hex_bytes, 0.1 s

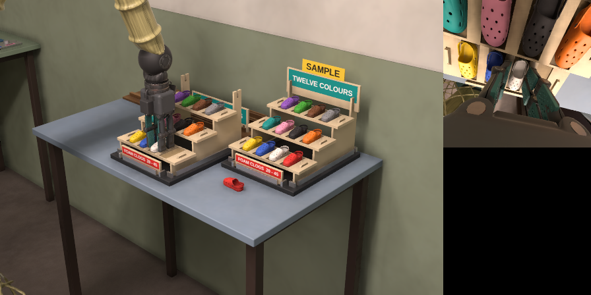R -176 715 1559, 0 100 0, 73 0 -69, 33. Base. Camera 793, -1 43 90, 100 2 0

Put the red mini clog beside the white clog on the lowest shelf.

80380B7758017FF847B4C800800800
